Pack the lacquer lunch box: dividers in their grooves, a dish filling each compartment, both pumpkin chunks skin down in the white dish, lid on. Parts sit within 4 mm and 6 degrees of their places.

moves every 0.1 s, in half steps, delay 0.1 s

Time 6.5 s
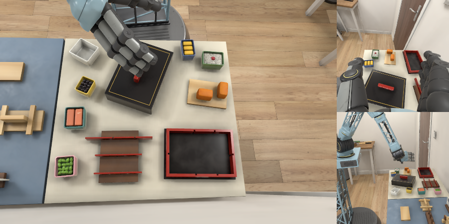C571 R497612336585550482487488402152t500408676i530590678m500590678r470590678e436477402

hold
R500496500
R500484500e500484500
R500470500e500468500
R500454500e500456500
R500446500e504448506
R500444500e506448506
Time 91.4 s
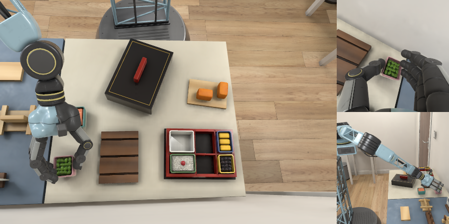C571 R443659264505562421411467468039t500468676i530530678m500530678r470532678e389542392

R560444503500472500500
R588454503500460500500
R604474504500450500500
R610484502500446500500
R614492503500444498500
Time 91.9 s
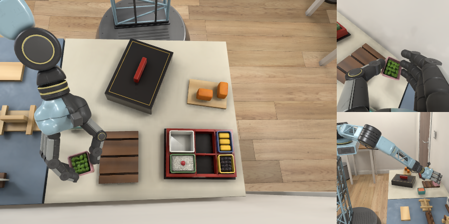C571 R463648265529562427425467443039t500468676i530530678m500530678r470532678e392533388

R614496503500446498500
R614496503500444500500
R614496501500444500500
R616498501500444498500
R616500501500446498500
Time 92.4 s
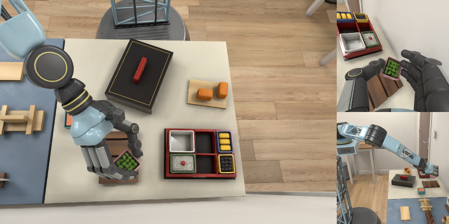C571 R492647266559562448460467415039t500468676i530530678m500529678r470532678e401537378

R614498501500446500500
R614496501500446500500e579522438
R616498499500446500500
R614498499498448500500
R608502500500456500500
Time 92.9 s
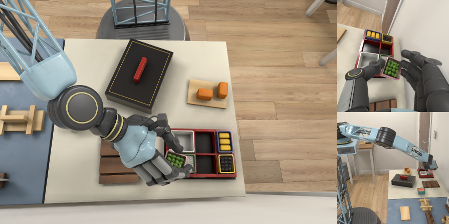C571 R522647267576562481504467406039t500468676i530530678m500529678r470532678e422544363

R594506503500468500500
R568508501500482500500
R540510501
R514506501
R504502500
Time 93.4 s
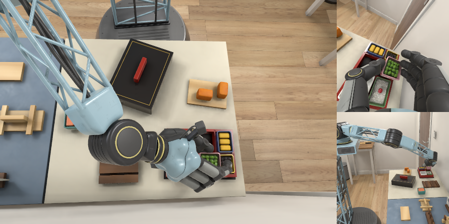C571 R540649268578562497523467408039t500468676i530530678m500529678r470532678e435548356

hold
hold
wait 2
R500508502
R500518504500498500500
R500524504
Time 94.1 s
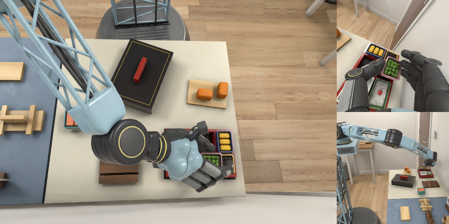C571 R541650268578562497522467408039t500468676i530530678m500529678r470532678e436550356

R500522502
R500520502
R500516502
R500516500
R500516500
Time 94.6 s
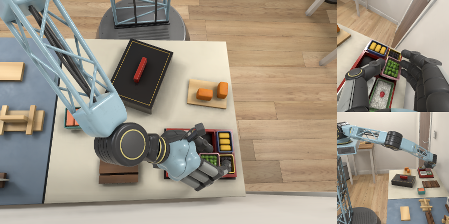C571 R541655268579562497523467409039t500468676i530530678m500529678r470532678e437554356

R500518500
R500516500
R500514500
R500510502
hold
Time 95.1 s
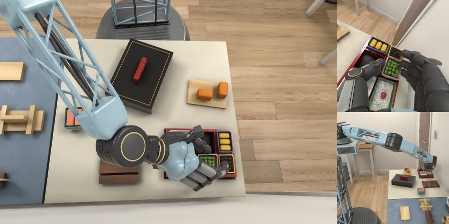C571 R541659268579562497523467409039t500468676i530530678m500529678r470532678e438557356

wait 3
R500500500
hold
hold
R500500500t500501500r500498500
R500502500t500501500r500499500
Rt500499500i500501500m500501500r500501500
Rt500499500
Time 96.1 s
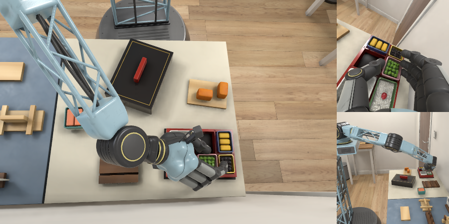C571 R540660268578562497523467409039t500467676i530530678m500529678r470533679e438557356

Rt500498500i500502500m500502500r500501500
Rt500498500i500502500m500502500r500502500
Rt500495500i500506500m500506500r500505500
Rt500493500i500508500m500508500r500507500
Ri500507500m500507500r500504499
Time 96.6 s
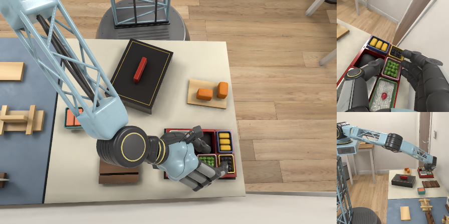C571 R540660268578562497523467409047t500464676i530534678m500534678r470536679e438557356

hold
R500498500
R500488500
R494474502t500498500i500502500m500502500r500501500
R471462510500506500500t500497500i500503500m500503500r500502500
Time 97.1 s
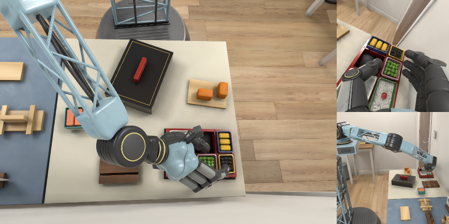C571 R540659268578562497523467409057t500459676i530539678m500539678r470539678e437555356

R442458520500516500500i500502500
R413464529500532500500r500502500
R397476536500544500500
R387488541502554500500
R380494543502560500500
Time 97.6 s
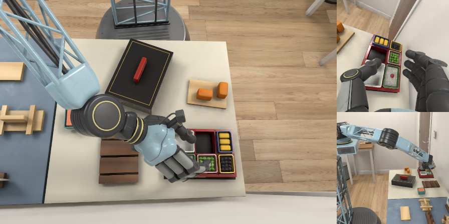C571 R522651274575562478500466406062t500457676i530541678m500542678r470541678e412541369

R376498547502562500500
R376498547502562500500
R376500545502562500500
R376500543502562500500
R376500543502564502500
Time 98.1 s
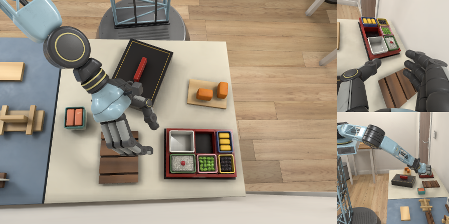C571 R490650285553563443450468419062t500456676i530541678m500542678r470541678e389534391

R376500543502564502500
R381502541502564502500
R379504539502562500500
R389510536502554500500
R401516531500542500500
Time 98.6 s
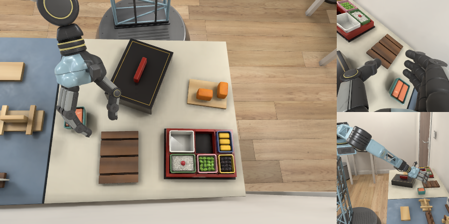C571 R458650296515564425415470457062t500456676i530541678m500542678r470542678e378535408

R430524519500526502500
R463526509500512502500
R488520503
R498510500
hold
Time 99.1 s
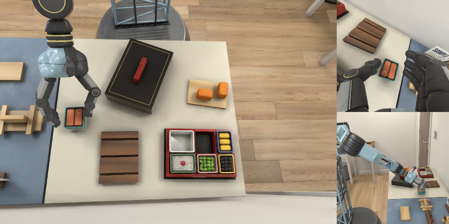C571 R445655300503564423409469471062t500456676i530541678m500542678r470542678e375540413

hold
hold
R500512498500502500500
R500526498502502498500
R500534498
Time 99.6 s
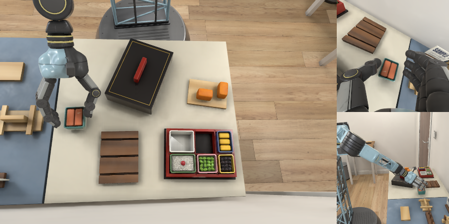C571 R445657300502564423409469472062t500456676i530541678m500542678r470542678e376542412

R500528500500500500500t500502500i500498500m500498500r500499500
R500520502t500505500i500495500m500495500r500495500
Rt500509500i500491500m500491500r500492500
Rt500510500i500495500m500490500r500490500
Rt500505500i500495500m500495500r500495500
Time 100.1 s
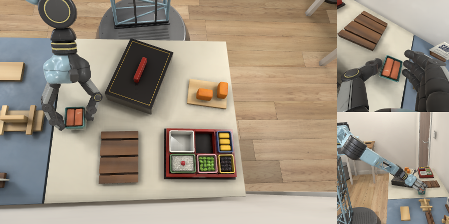C571 R445662299503564424409470472051t500462676i530535678m500536678r470536678e376546412

Rt500499500i500496500m500496500r500495500
R500500500t500502500i500498500m500500499r500499500
hold
Rt500505499m500499500
Ri500499499r500498499
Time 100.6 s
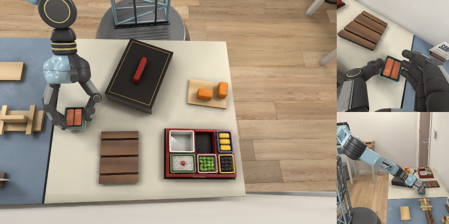C571 R445662299502564424409470472045t500464676i530532678m500532677r470534678e376546412

hold
R500498500i500499500
R500488500r500496500
R502474500e496482506
R514456497
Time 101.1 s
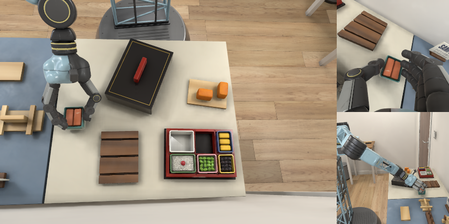C571 R445661299502564423409470472042t500465676i530531678m500531678r470535678e376544412

R535444495
R565442487500502500500
R589456485
R608472482500502500500e548504425
R616484481500502500500e552518420
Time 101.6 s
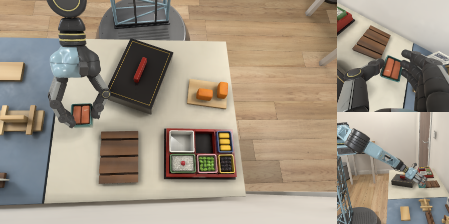C571 R459649297502564423409470473042t500465676i530531678m500531678r470534679e382537401

R618494481e563526417
R616496479500502500500e569528417
R616498481500504500500e572532419
R616496481e576528422
R616496481500502500500e582528424
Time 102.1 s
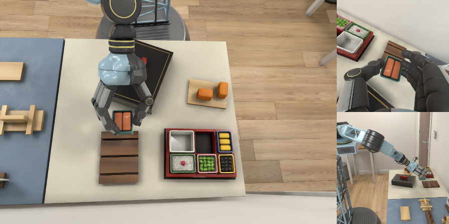C571 R488647292500564423408470475042t500465676i530531678m500530678r470534679e399544380

R616496481500502502500e584526428
R616496479e590524431
R616496479500502500500e593524435
R616498481500504500500e593528441
R614498483e596524445
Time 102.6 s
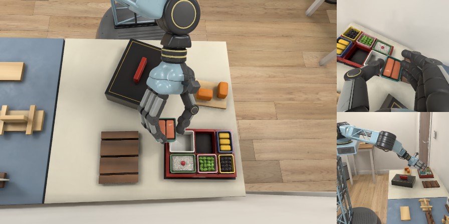C571 R518647286498565424408470477042t500465676i530531678m500530678r470534679e422550363

R606500482e594524453
R592504483e579522464
R565508489
R538510495
R516508499
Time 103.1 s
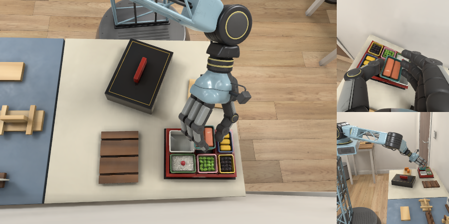C571 R540648282497565424407469478042t500465676i530531678m500530678r470534679e440555355

hold
hold
hold
hold
R500508500
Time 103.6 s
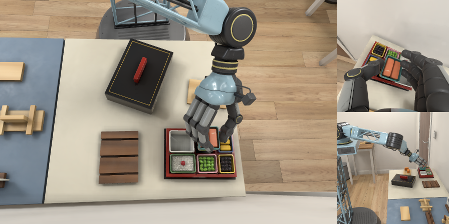C571 R542649282497564424407470478042t500465676i530531678m500530678r470534679e441555354

R502516498
R504522498
R504520500
R502518502
R500514500
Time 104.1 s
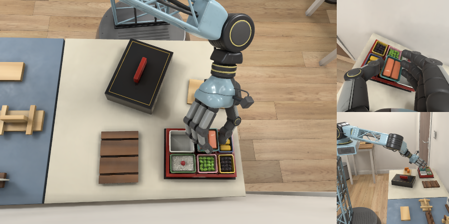C571 R542653282497564423407470478042t500465676i530531678m500530678r470534679e442558354

R500510500
R500506500
R500506500
R500508500
hold
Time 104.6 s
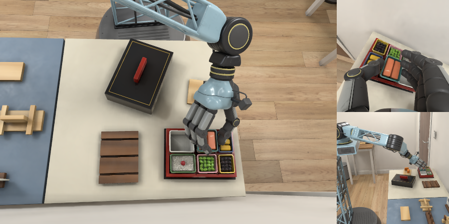C571 R542656282497564424407470478042t500465676i530531678m500530678r470534679e443560354

hold
hold
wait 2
R500500500t500501500r500498499
R500502500t500501500r500499500
Rt500499500i500501500m500501500r500501500
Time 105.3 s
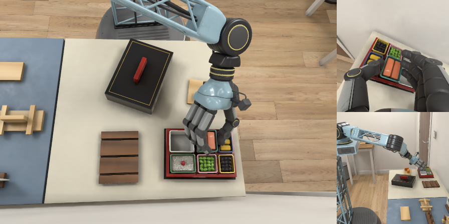C571 R542656282497564423407470478042t500465676i530531678m500530678r470535679e443560354

Rr500501500
Rt500498500i500502500m500502500r500501500
Rt500497500i500502500m500502500r500501500
Rt500493500i500506500m500506500r500505500
Rt500489500i500509500m500509500r500507499
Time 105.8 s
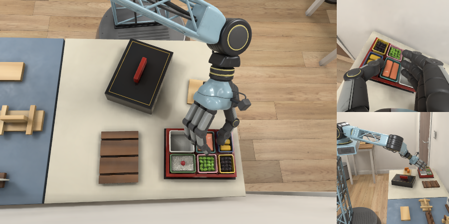C571 R542656282498564423407470478046t500464675i530533678m500533678r470537679e443560354

Rt500487500m500508500r500505499
Rt500488500i500505500
Rt500489501
R502496502t500490501
R504488506t500497501i500498500m500498500r500499500e494496502
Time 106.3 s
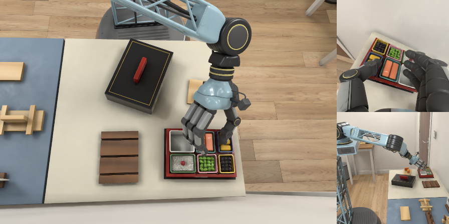C571 R542655282498564423407470478063t500455675i530541678m500541678r470542678e442559354

R508482523500490502500t500503500i500495500m500495500r500495500
R513484541500478502500
R518488560498454502500t500505500m500497500r500495500
R521496570498434502500t500505500e432454525
R520496576498424502500t500505500e423444530
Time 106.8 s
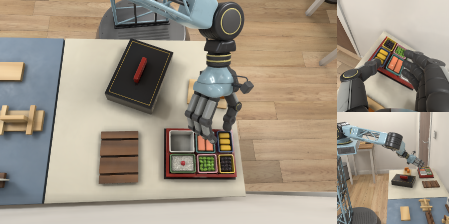C571 R546653293518564425418468453056t500457676i530536678m500537678r470537678e434552357

R522498578500420502500t500501500i500499500m500499500e431444531
R524498578500420502500t500502500i500498500m500498500r500498500
R524498576498418500500t500502500i500500499m500499500r500499500
R524498576498418500500t500503500i500499500m500499500r500499500
R524500574498420500500t500502500i500501500m500501500r500501500
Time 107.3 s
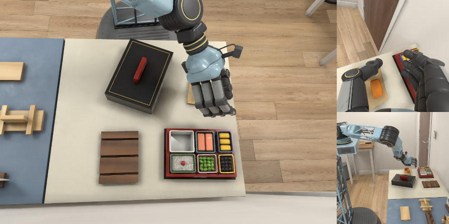C571 R553652313560563451467464413051t500461676i530535678m500535678r470535678e422539363

R523502570498428500500t500501500
R519506562500440500500
R513510541500462500500
R510512523500482500500
R503510508
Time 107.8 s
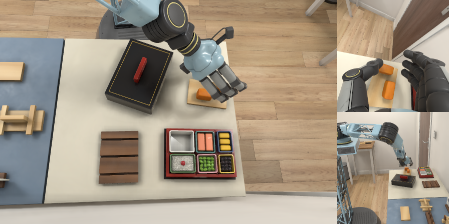C571 R558654327574563479506462408051t500462676i530536678m500536678r470536678e421537363

hold
hold
hold
hold
R500514500502500500500
R500526502502498502500
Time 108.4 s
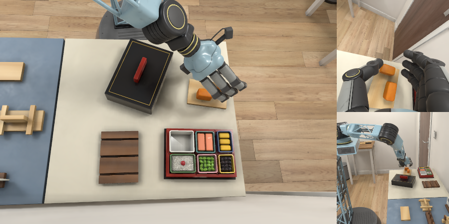C571 R558655327575564480507463407051t500462676i530536678m500536678r470536678e421538363

R500534502
R500530500t500501500i500499500m500498500r500499500
R500520500t500505500i500495500m500495500r500495500
R500508500t500508500i500492500m500491500r500492500
R500502500t500511500i500490500m500494500r500490500
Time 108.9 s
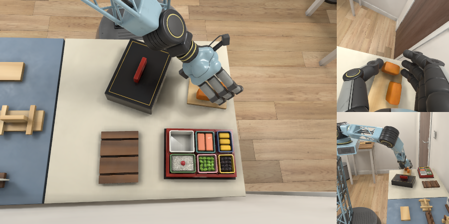C571 R558662327574564481508463407044t500465676i530532678m500532678r470532678e422542362

Rt500503500i500499500m500499500r500499500
Rt500503500i500499500m500499500r500499500
Rt500503500i500499500m500497500r500497500
Rt500503499r500497500
hold
Rt500503499m500498500r500497499
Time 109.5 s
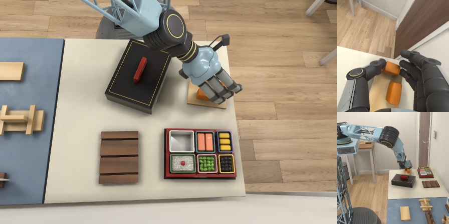C571 R558662327574564481508463407033t500470676i530527678m500527678r470530679e422542362

Ri500499500r500496499
R500498500
R500486500
R498472498
R489452485500498500500
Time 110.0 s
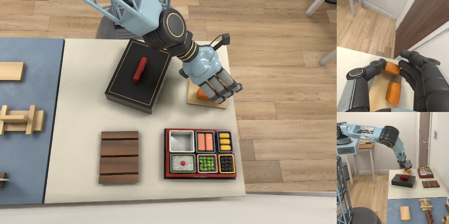C571 R558659327574564481508463407032t500470676i530526678m500525678r470529678e422540362

R476438468500494500500
R457440439500492500500
R442454419500488498500
R433472405502486498500
R427486400500486500500
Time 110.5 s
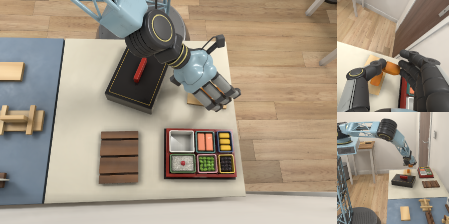C571 R547647312576564487515464408032t500470676i530526678m500525678r470529678e418530366

R428494398500488500500
R429500402500488500500
R433508409500488500500
R444516419500490500500
R462522445
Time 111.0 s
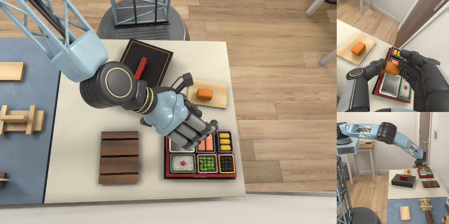C571 R529648288577564496525464410032t500470676i530526678m500525678r470529678e418537365

R480524470
R493516491498500500500
hold
hold
R500498500
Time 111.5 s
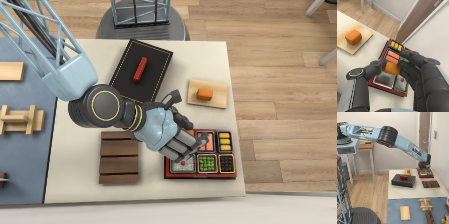C571 R527651284577564496526464411032t500470676i530526678m500525678r470529678e419541364

hold
hold
R500504502500504500500
R500508504500508500500
R500512504
R500514502
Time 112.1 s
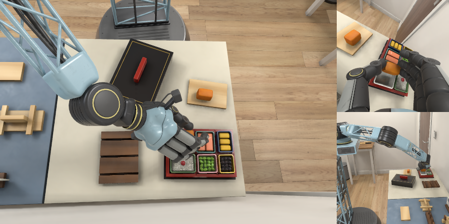C571 R527652285577564494523464410032t500470676i530526678m500525678r470529678e418541365

R500520500
R500522500
R500518500
R500512500
R500506500
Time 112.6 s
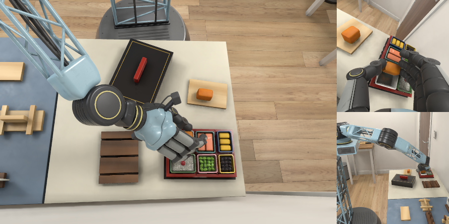C571 R527656285577564494523464410032t500470676i530526678m500525678r470529678e419545365

hold
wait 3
Rt500501500r500498500
Rt500501500r500499500
Rt500499500i500501500m500501500r500501500
Rt500499500
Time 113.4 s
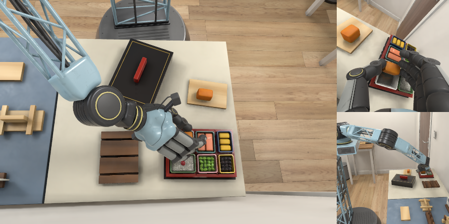C571 R527657285577564493523464410032t500470676i530526678m500525678r470530679e419545365

Rt500498500i500502500m500502500r500501500
Ri500502500m500502500r500502500
Rt500495500i500507500m500507500r500505500
Rt500493500i500509500m500509500r500506500
Rm500508500
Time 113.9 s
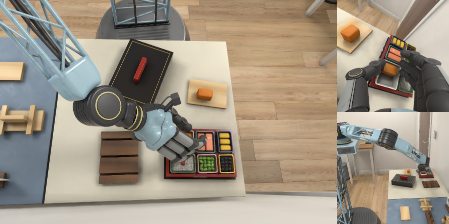C571 R527657285577564493523464410040t500467676i530530678m500530678r470533679e419545365

Rr500502499
hold
hold
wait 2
R502494502
R502488504500502500500
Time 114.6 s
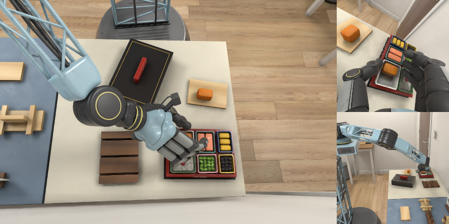C571 R527657285577564493523464410051t500462676i530536678m500536678r470536678e419545365

R507484517500512500500
R514484531500524500500
R519488542500538500500
R519490544500548500500
R517496543500552500500
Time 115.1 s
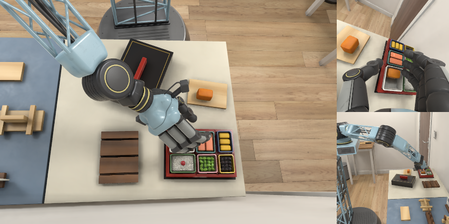C571 R530654292573564475500464407051t500462676i530536678m500536678r470536678e413537369

R517494541500554500500
R519498540500554502500
R519498540500554502500
R521500540500552502500
R521500540498552500500e517544487
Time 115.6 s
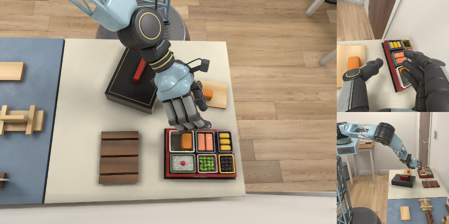C571 R534653301553564445458464417051t500462676i530536678m500536678r470536678e413536369

R521500540498554502500
R521502540500556502500e557532460
R525502538500556502500e593510441
R527500536500556502500e605516440
R527498538500558502500e606542448
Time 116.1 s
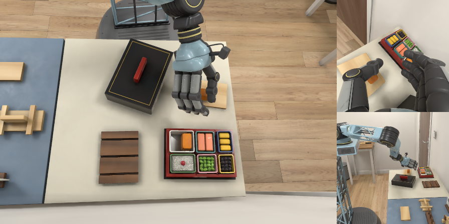C571 R538652311522564426425464445051t500462676i530536678m500536678r470536678e428543359

R525504540500560502500e599574459
R527506540498556502500e593586469
R527508538498550502500e590582477
R520510530500534502500e567562487
R511512515500518502500
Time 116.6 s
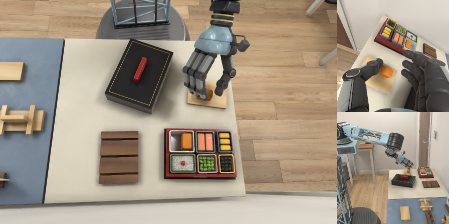C571 R543654321489564424409464482051t500462676i530536678m500536678r470536678e448560352

R504508504
hold
hold
hold
hold
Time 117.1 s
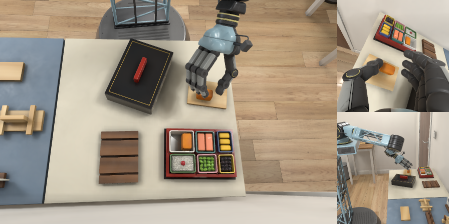C571 R544655321487564424408463485051t500462676i530536678m500536678r470536678e450562352

R502514498
R504526498500500498500
R504534498
R502528498t500502500i500499500m500498500r500499500
R500520500t500505500i500495500m500495500r500495500
Rt500509500i500492500m500491500r500492500
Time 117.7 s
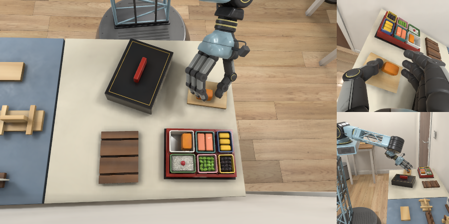C571 R544661321487564424408464485050t500462676i530536678m500535678r470536678e452566353

Rt500510500i500489500m500494500r500489500
R500500500t500505500i500495500m500495500r500496500
Rt500501500i500495500m500495500r500500501
Rt500502499i500501500m500499500r500499500
Rt500503499
